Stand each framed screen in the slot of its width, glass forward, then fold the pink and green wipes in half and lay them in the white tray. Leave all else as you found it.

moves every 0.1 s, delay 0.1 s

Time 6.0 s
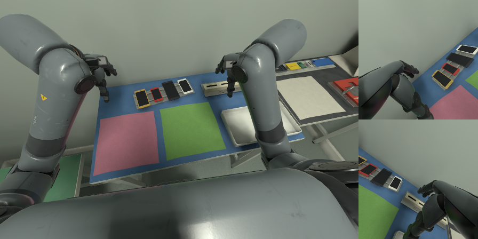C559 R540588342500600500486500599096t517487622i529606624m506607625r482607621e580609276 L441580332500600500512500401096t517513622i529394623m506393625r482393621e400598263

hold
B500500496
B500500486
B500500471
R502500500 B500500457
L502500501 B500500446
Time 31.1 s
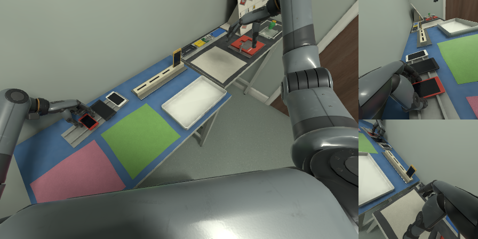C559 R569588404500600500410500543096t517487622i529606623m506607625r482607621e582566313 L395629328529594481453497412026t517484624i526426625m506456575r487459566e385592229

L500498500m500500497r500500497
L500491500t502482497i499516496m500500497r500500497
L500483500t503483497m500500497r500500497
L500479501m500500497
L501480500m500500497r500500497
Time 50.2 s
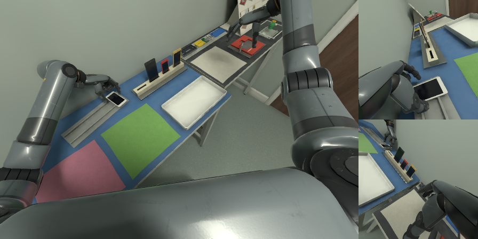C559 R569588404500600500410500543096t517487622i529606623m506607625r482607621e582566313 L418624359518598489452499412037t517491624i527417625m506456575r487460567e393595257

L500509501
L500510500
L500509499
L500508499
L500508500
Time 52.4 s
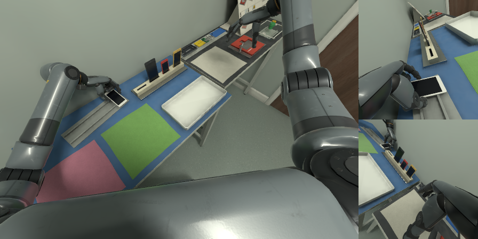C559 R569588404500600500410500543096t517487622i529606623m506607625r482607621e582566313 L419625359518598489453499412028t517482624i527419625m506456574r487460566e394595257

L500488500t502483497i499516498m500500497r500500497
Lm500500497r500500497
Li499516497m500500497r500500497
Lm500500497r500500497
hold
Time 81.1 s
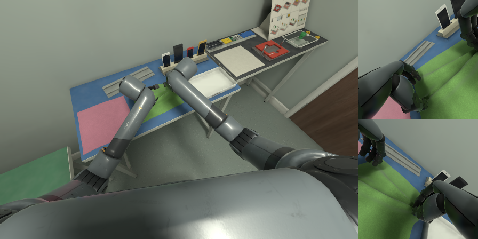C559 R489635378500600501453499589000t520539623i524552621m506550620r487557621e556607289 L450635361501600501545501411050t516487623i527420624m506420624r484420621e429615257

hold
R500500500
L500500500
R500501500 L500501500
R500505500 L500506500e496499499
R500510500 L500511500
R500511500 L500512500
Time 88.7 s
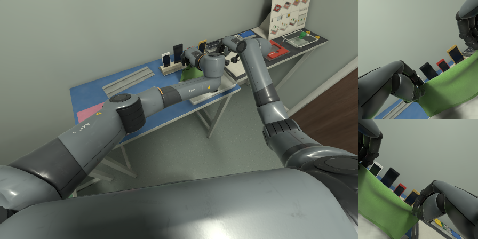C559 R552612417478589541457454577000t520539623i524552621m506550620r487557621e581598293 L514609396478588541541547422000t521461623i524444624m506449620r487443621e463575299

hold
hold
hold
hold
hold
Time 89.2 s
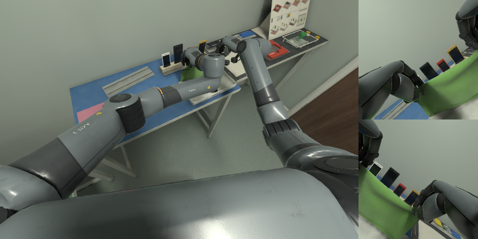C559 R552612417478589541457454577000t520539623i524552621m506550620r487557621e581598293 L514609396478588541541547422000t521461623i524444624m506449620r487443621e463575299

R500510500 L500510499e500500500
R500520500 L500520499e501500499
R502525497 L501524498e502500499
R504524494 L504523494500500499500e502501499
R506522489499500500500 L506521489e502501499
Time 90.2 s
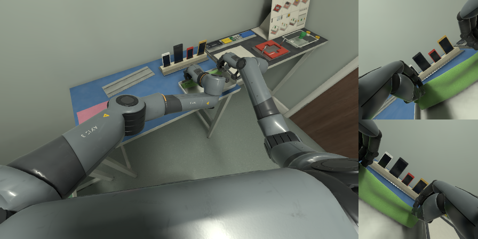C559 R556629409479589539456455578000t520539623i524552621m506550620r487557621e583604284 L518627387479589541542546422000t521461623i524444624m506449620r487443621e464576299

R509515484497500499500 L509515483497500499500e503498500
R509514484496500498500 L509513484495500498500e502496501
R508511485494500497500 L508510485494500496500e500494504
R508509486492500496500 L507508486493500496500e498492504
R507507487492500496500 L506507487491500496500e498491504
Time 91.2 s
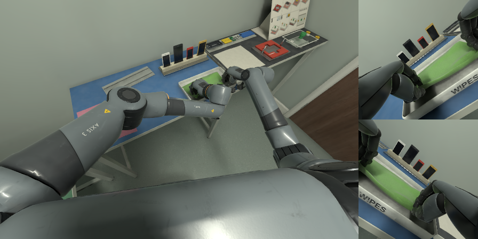C559 R564640394487596524454473584000t521539623i524551621m506550620r487557621e588605275 L526638373488596525545528415000t521461623i524445624m506449620r487443621e465571301

hold
Rt496494501i501508504m500510505r500503500 Lt496505500i500496501m500491504r500497500
Rt495488500i501513503m500517505r499507500 Lt495511500i501490501m500484505r499492500
Rm500516505 Lt494513500i501488501m500483504
Rt499494500m500507501 Lt498507500i501493500m500493501
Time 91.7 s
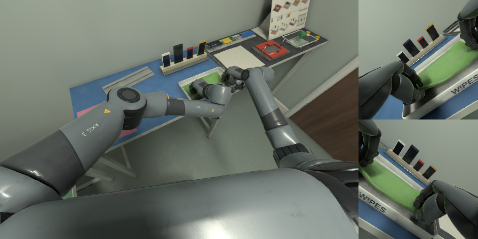C559 R564640394487596524453473584012t517532623i525560624m506562624r486561621e588605275 L526638373488596525545528415012t517467623i525439624m506438625r486439621e465571301

Rm500500499 Lt500502500i500499500m500500499
R500499499m500498499 L500498499499500500500t501498500
R500497499499500499500 L500497499498500499500m500502500
R500495498498500499500t500501500 L500495498498500499500
R501493497498500499500 L501494498498500499500
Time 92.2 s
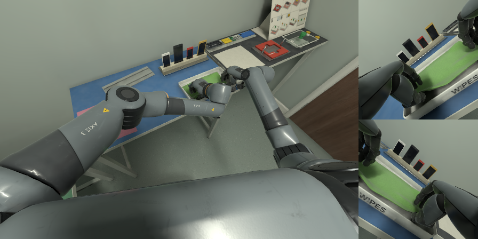C559 R564639394488597523453474585019t517529624i525564624m506564624r486564621e588605276 L526637372488597523545526415018t516471623i525435624m506436624r486436621e464570301

R501495498498500499500 L502495498
hold
R500500500
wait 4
L500500499
hold
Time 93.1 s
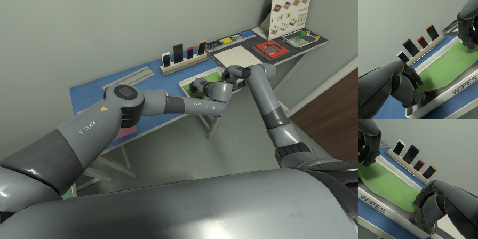C559 R565638393489597520453477585018t517530623i525564624m506564624r486564621e589604276 L527636372489597522546524414018t516470623i525436624m506436625r486436621e463570302

hold
R504490492t500498500i500502500m500502500r500503500 L505490493499500499500t500503500i500498500m500498500r500498500e499488504
R508478484499500499500t500492500i501508500m500508500r499508500 L508479485t500508500i501493500m500492500r499492500e497480508
R507467482497500499500t500487500i501513500m500513500r499511500 L507467483498500499500t500513500i501487500m500487500r499489500e492479509
R500462484496500498500t500486500i501513500m500513500r499512500 L500462484496500498500t500514500i501487500m500486500r499488500
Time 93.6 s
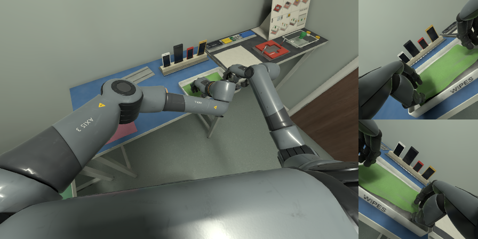C559 R567634390490597520453477585023t517527624i525567624m506567624r486567621e591604273 L528632368490597521546523414023t516473623i525433624m506434625r486433621e463565303

R477473485496500498500r499509500 L478472485496500498500r499491500
R453488484497500499500m500504500 L454487485497500499500
R440498483497500499500 L441497484497500499500e436495503
R438501482498500498500r500501500 L437502483497500499500e435494497
R439503482498500499500 L439503483497500499500e437495491
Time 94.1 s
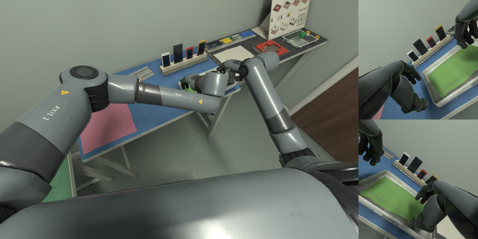C559 R551622381492599514453484587049t516514624i527579624m506580624r484580621e591605272 L513620359493598516546517413050t516487623i527421624m506420625r484420621e441560307

R440504482498500499500 L440504483e441495486
R440503483498500499500 L439504483498500500500e442495480
R439503483498500499500 L438504483497500499500
R438503483498500499500 L437504482497500499500
R439503483498500499500 L438504482498500500500
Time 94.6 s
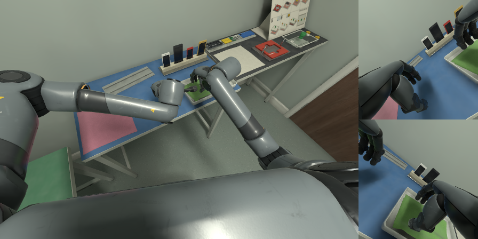C559 R518624371495599511453488587050t516513624i527579624m506580624r484580621e577611274 L480622350496599512546513412050t516487623i527420624m506420625r484420621e407557298

R440503482498500499500 L439503483498500500500
R440503482498500499500 L440503483497500499500
R439503483498500499500e470498514 L440503483e462479452
R439503483498500500500e478491521 L439503483498500500500e468476450
R440502483498500500500e481486527 L440502483498500499500e474476447
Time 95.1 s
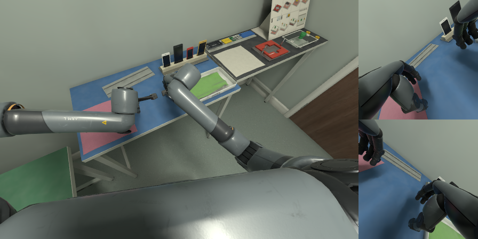C559 R484625361497600507453492588050t516513624i527579624m506580624r484580621e560612281 L447623341497600508546509411050t516487623i527420624m506420625r484420621e382550275

R440502483498500499500e480480532 L440502483498501499500
R440502483498500499500e478474536 L440503483498501499500
R440502483498500500500e475468537 L439503483497500499500
R440502483498501500500e464472526 L439503483
R441503484498501500500e453480510 L440503483498500499500
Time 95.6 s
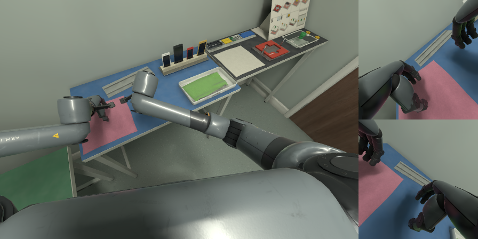C559 R451627351499600504453496588050t516513624i527579624m506580624r484580621e547600299 L414625332499600504545504411050t516487623i527420624m506420625r484420621e372536246

R445506484498500500500e452484500 L445507483498500499500
R452511485498500500500e461480501 L453511486
R471519491e479482506 L472519492499500500500
R490523498e496488508 L490524498
R500516502e503495506 L500516501
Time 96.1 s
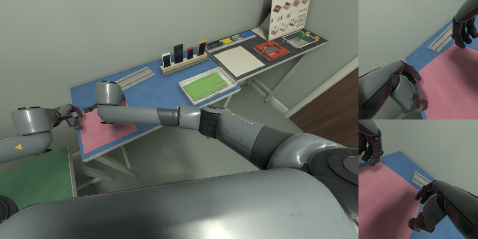C559 R425632344501600501454499589050t516513624i527579624m506580624r484580621e526589303 L388631324501600502545501411050t516487623i527420624m506420625r484420621e373530233

R502506502
R501500499 L501500499
hold
hold
hold
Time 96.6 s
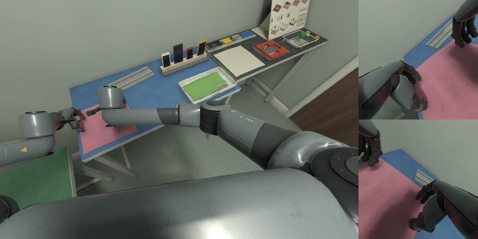C559 R425636344500600501454499589050t516513624i527579624m506580624r484580621e526587304 L387635324501600502545501411050t516487623i527420624m506420625r484420621e372532234

R501506499 L501507501499500500500
R502512498500499500500 L501513501
R502514498 L501515501499500500500
R501512499 L501513500
R501510499e501499500 L500511500
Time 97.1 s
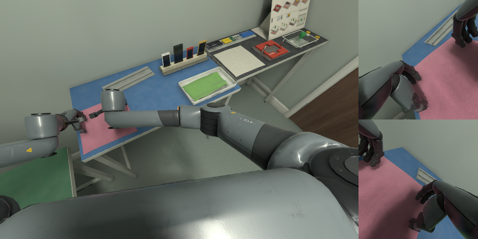C559 R425640343500600501453499588050t516513624i527579624m506580624r484580621e527589303 L388639325501600500545500411050t516487623i527420624m506420625r484420621e372534237

R500508499e501496502 L501508500
L500505500
R501502500
L500502499
hold
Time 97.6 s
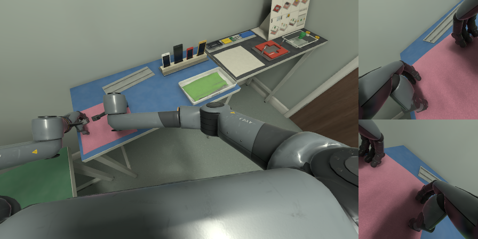C559 R425643343500600501453499588050t516514623i527579624m506580624r484580621e527588303 L388643325501600501545500411050t516487623i527421624m506420624r484420621e371537239

Rt502508500i499492500m500492500r501492500
Rt503518501i499493501m500493502r501493502
Rt504520500i499492501m500490500r501493502 Lt501499500
Rt504522499i499491500m500489499r501492501
Rt504523497i499489499m500488497r501490500
Ri499489498m500489497r501489499 Lm500501500
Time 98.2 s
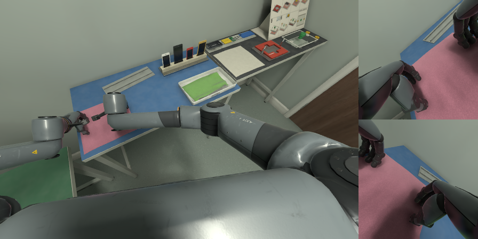C559 R425643343500600501453500588029t518525625i526570625m506569625r485571623e527588304 L388643325500600501545500411050t517486623i527420624m506419624r484420621e371537239

Ri499489498m500489497r501489498
Ri499489497m500490497
Ri499490497m500490497 Lm500502500
Ri499492498
Lm500502501
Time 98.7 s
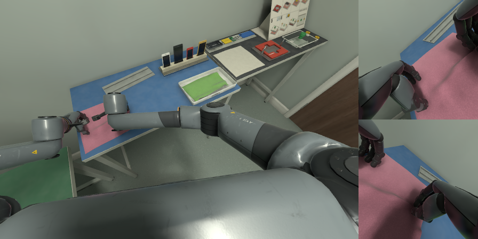C559 R425643343500600501453499588000t521539623i524556623m506553621r487557621e527588303 L388643325501600501545500411050t517486623i527420624m506419624r484420621e371537239

Lt500500501
hold
hold
Lt501492500i499508501m500507500r501508500
Lt503479500i499507501m500508502r501507502
Lt503477499i499509500m500511499r501507502
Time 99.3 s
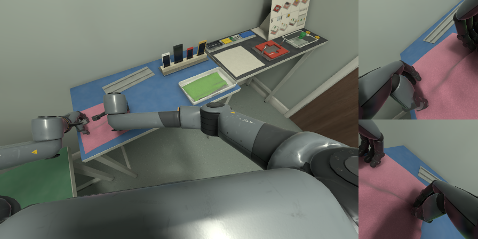C559 R425643343500600501453499588000t521538624i524555623m506550620r487557621e527588303 L388643325500600501545500411045t517484624i526424625m506421625r485424621e371537239

Lt503477498i499511499m500512499r501508501
Lt502485498i499511499m500513498r501510500
Li499510499m500512498r501510499
Li499511498m500512497r501510499
Li499511497m500512496r501508499
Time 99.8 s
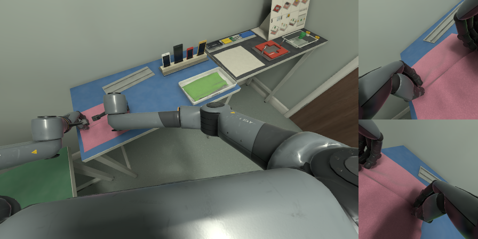C559 R425643343500600501453499588000t520538624i524555623m506550620r487557621e527588303 L388643325501600501545500411003t521457623i525438624m506437624r486437622e371537239

Li499511497m500511496
Li499510497m500508497
hold
Lt501498499
hold
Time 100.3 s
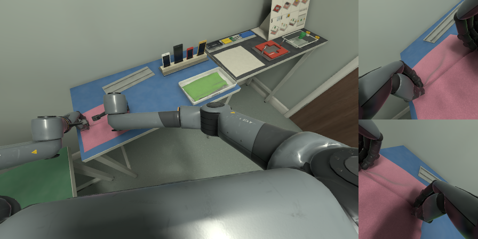C559 R425643343500600501453499588000t521538624i524555623m506549620r487557621e527588303 L388643325501600500545500411000t520459623i524444623m506451619r487444621e371537239

R500501501 L501501500
R500496501 L501496500
R500489500 L500489500
R500480500 L499479500
R500474500 L500473500
R500472499 L501472500
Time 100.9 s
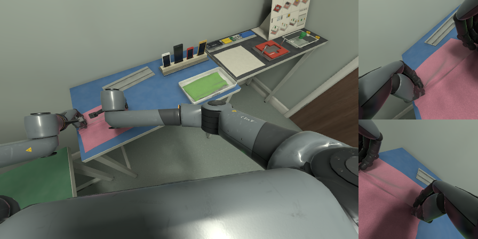C559 R426637343500600501453499588000t521538624i524554623m506549619r487557621e528587304 L388637324501600500545500411000t521461623i524446623m506451619r487444621e372534236

R500475499 L501475500
R500485500 L500486500
L500496501
hold
hold
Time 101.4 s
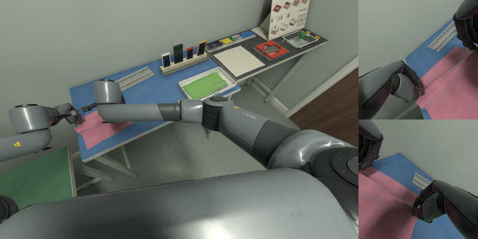C559 R426629343500600501453499588000t521538624i524554623m506549619r487557621e528585306 L388629325501600500545500411000t521460623i524448622m506451619r487444621e373529232

hold
hold
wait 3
L501501499t496506500i501492502m500489505r500496500
L501501498t496512500i501487502m500484505r499491500
L501502497t497516500i502483502m500481504r499486500
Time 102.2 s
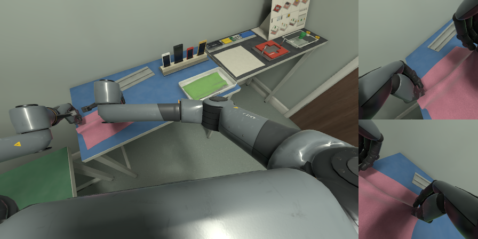C559 R426629343500600501453499588000t521538624i524554623m506549619r487557621e528585306 L388629324501600500545500411001t519462623i524445623m506446622r486442621e373529232

L501502497t499518500i502482501m500482501r498483500
L502502498t500514500i501487500m500487500
L502502498t500508500i501492500m500492500
L502502497
L501502497
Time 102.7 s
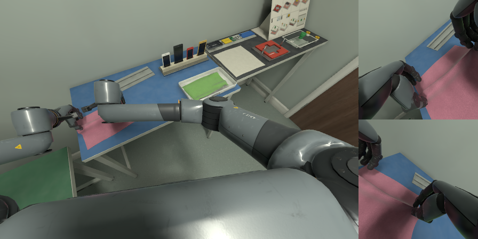C559 R426629343500600501453499588000t521538624i524554623m506549619r487557621e528585306 L389630323501600500545500411042t517483623i526424624m506424624r485423621e373529231

L501502498
L502502498
L502502498
L501503498
L501508498
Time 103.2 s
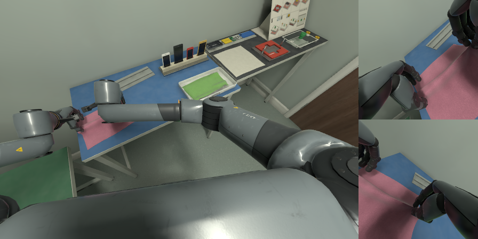C559 R426629343500600501453499588000t521538624i524554623m506549619r487557621e528585306 L390631322501600500545500411044t517483623i526423624m506423624r485423621e373530231

L500512499
L500515500
L500515500
L500514500
L500513500
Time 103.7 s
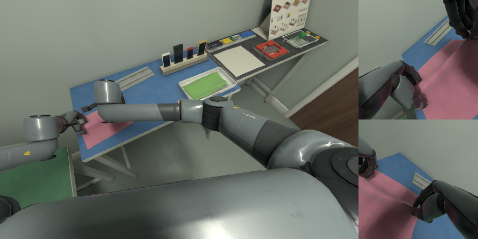C559 R426629343500600501453499588000t521538624i524554623m506549619r487557621e528585306 L390638322501600500545500411044t517483623i526423624m506423624r485423621e372533234

L501508500
hold
L500500500
hold
Lt501490500i499508500m500507500r501507500
Lt503481500i499507501m500507502r501508502
Lt503481500i499508501m500510500r501508501
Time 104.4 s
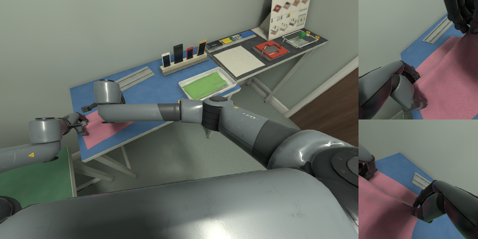C559 R426629343500600501453499588000t521538624i524554623m506549619r487557621e528585306 L390641322501600500545500411041t517482624i526424624m506424624r485424621e371535236

Lt503481498i499509499m500511498r501509500
Li499511498m500512497r501511499
Li499511498m500511497r501510499
Li499510498m500511497r501507499
Li499510498m500510497
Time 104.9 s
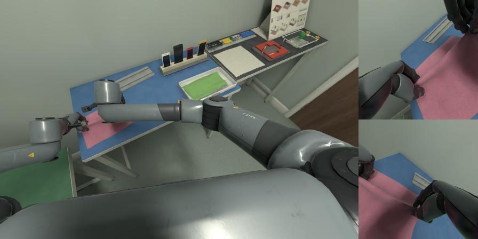C559 R426629343500600501453499588000t521538624i524554623m506549619r487557621e528585306 L390641322501600500545500411000t521458622i525440624m506441623r486440622e371535236

Li499510497
hold
hold
hold
L500495500
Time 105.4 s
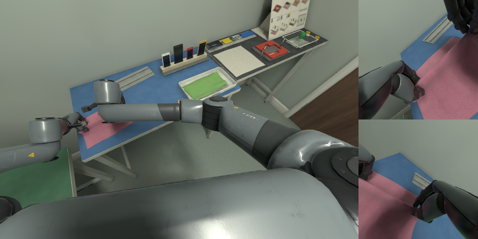C559 R426629343500600501453499588000t521538624i524554623m506549619r487557621e528585306 L390641322501600500545500411000t521461623i524445623m506450620r487443621e371535236

L500489500
L499482502
L498478503
L497477504
L498479504
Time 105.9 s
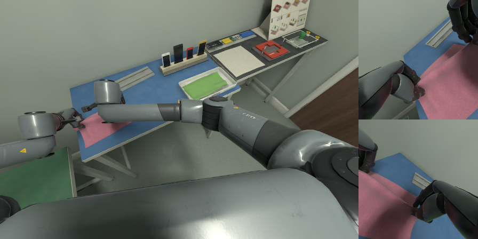C559 R426629343500600501453499588000t521538624i524554623m506549619r487557621e528585306 L389633323501600500545500411000t521461623i524445623m506450620r487443621e372531233

L499487503
hold
hold
hold
hold
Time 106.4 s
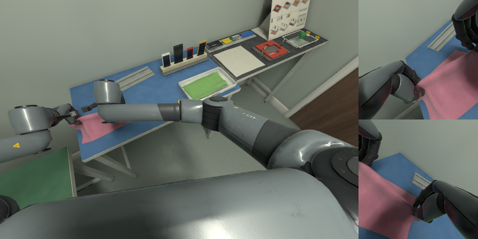C559 R426629343500600501453499588000t521538624i524554623m506549619r487557621e528585306 L388628324501600500545500411000t521461623i524445623m506450620r487443621e373529231

R500497502 L500498501
R496486509501500501500 L495486509501500501500
R491473517e492483507 L490474518502500501500
R491465523502500501500e490478509 L489466524503500501500
R496463527503500502500e494480509 L494464528503500502500
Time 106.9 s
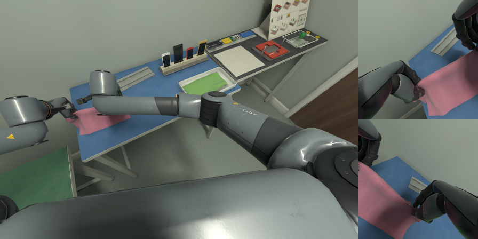C559 R423621348499600502453498588000t521538624i524554623m506549619r487557621e526581308 L385621329500600502545502411000t521461623i524445623m506451620r487443621e373528231

R515472528504500502500e513490511 L513471528504499502500
R535482528504500502500e533500513 L533481528504499502500
R548491526504500502500e545508511 L547490526504500502500
R552497524504499502500e549510507 L552496523504500503500e500512537
R552500522504499502500e550509503 L553498521504500502500
